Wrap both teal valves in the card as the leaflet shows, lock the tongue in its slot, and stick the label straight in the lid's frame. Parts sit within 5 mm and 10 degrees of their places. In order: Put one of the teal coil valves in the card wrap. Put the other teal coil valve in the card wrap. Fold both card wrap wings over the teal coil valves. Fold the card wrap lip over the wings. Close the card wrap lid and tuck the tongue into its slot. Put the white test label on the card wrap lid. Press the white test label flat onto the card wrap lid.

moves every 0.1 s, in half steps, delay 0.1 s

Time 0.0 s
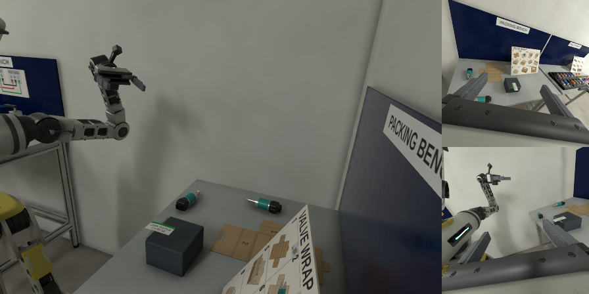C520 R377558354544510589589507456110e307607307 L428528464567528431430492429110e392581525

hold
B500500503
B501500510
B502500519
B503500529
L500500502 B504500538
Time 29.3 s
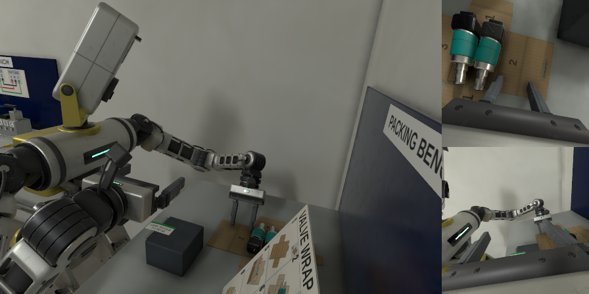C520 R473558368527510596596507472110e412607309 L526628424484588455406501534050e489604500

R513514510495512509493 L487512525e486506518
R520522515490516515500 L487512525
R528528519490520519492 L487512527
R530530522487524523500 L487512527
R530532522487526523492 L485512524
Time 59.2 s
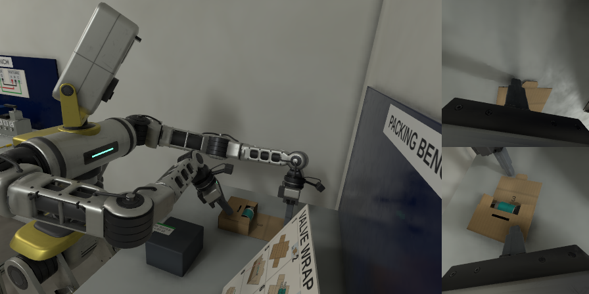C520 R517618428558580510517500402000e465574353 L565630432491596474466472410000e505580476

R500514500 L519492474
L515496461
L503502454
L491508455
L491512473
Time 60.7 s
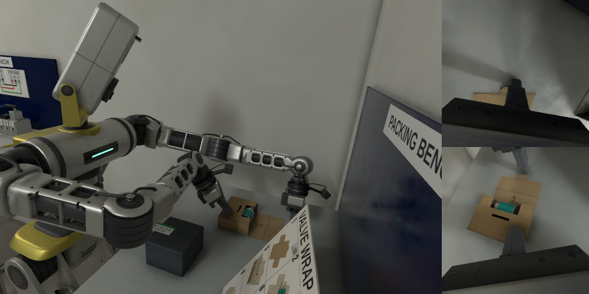C520 R517618428559580511517500402000e465574353 L565629420491596474466472410000e506578467

L489496505
L487496505
L483498506
L477502509
L471508511
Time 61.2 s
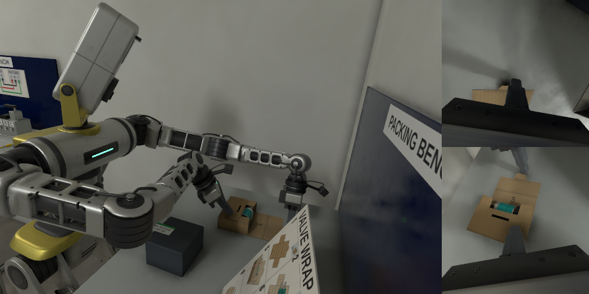C520 R517618428558580511518500402000e465574353 L564627421492596474466473410000e506579471

L464518514
L471526511
L487530507
hold
L508518501
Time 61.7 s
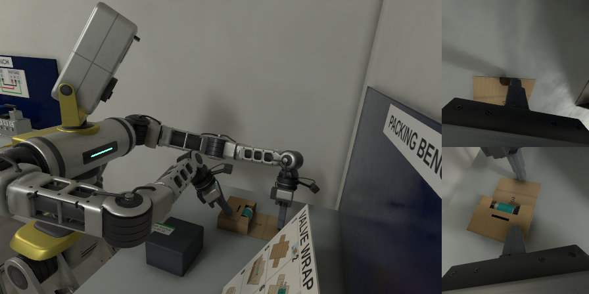C520 R517618428559580510518500402000e465574353 L557627423490596474466472410000e505582479

L513496512
L521478525
L540486535
L552506538
L535522528
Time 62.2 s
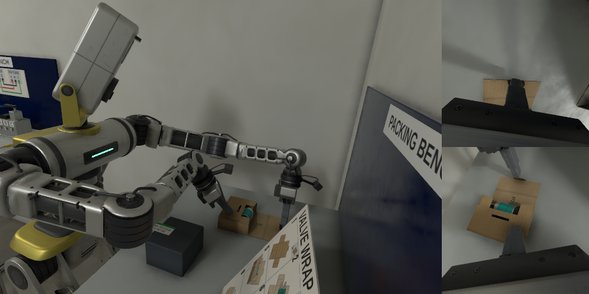C520 R517618428559580510517500402000e465574353 L562626428490596474467472410000e505580478

L510526513
L495518505
L489506505
hold
hold
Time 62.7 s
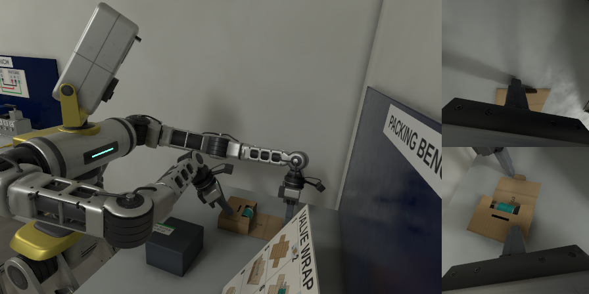C520 R517618428559580511518500402000e465574353 L565629432491596474466472410000e505580477

hold
L504500486500496502500
L508494471500494500500
L497492441500496500500
L481496421
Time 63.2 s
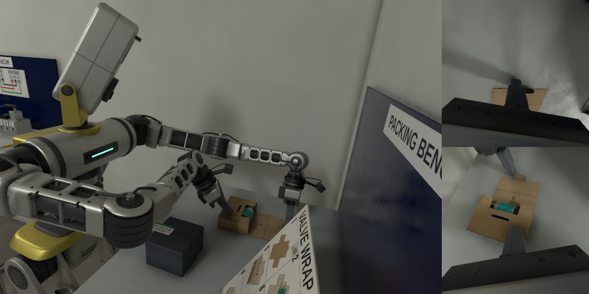C520 R517618428559580511517500402000e465574353 L566629429491596474468472409000e506579475

L474502418
L472506430
L477510455
L486510482
L488506499
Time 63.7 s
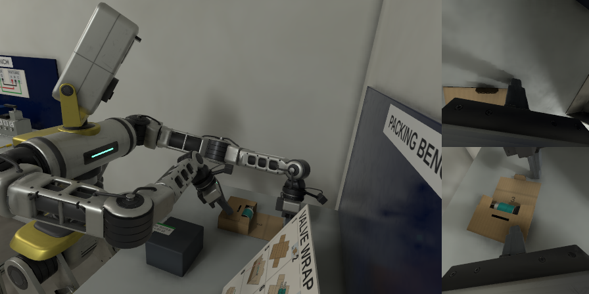C520 R517618428559580511518500402000e465574353 L559629411491596474469473409000e505581467

L488504503
L492504503
hold
hold
L498498502e498506498
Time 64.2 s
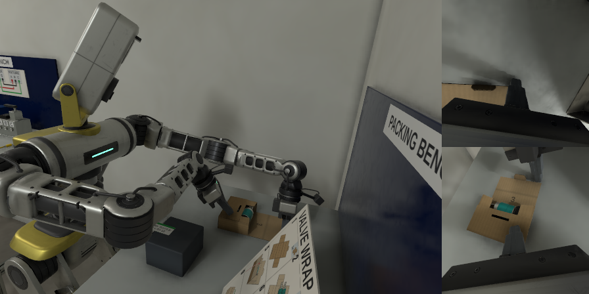C520 R517618428559580511517500402000e465574353 L557629410492596474469472409000e505582470

L498492502
L498484502
L496478502
L494474501
L492470503
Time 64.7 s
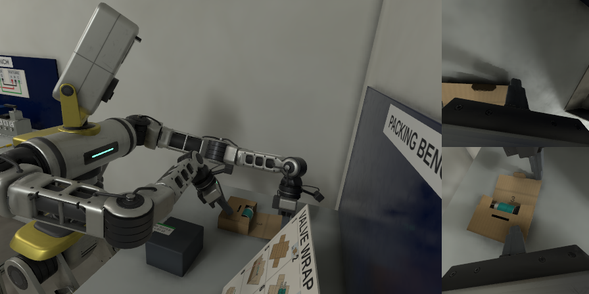C520 R517618428559580511517500402000e465574353 L556626411492596474469472409000e505581470

L487464505
L483462506
L477462507
L475464509
L471468511
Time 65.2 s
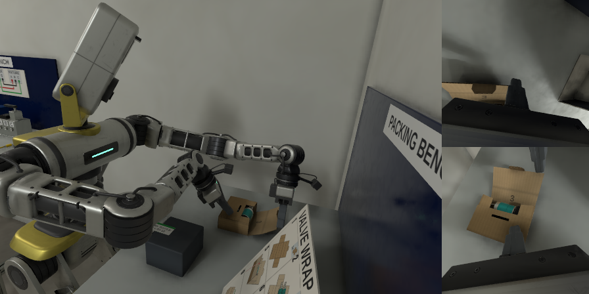C520 R517618428559580511517500402000e465574353 L553617412492596474469473409000e506579474

L475474509
L502484504
L530498502
L549526510
L556554523
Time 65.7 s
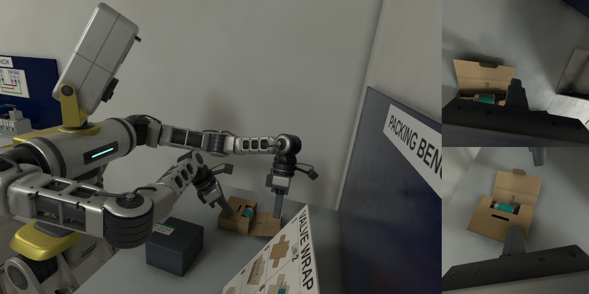C520 R517618428559580511517500402000e465574353 L553611414491596474469472409000e506577474

L546568534
L534564536
L523548529
L514528516
L507514507
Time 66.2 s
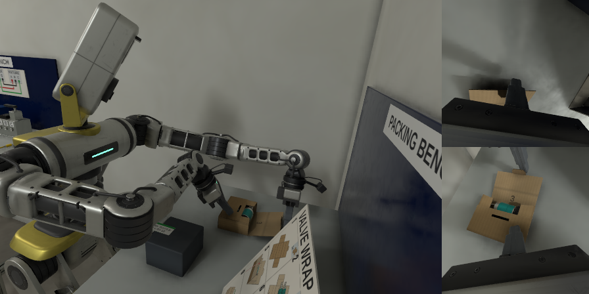C520 R517618428559580511518500402000e465574353 L562625421491596474469472409000e506579473

hold
hold
hold
L494506503
L485506504
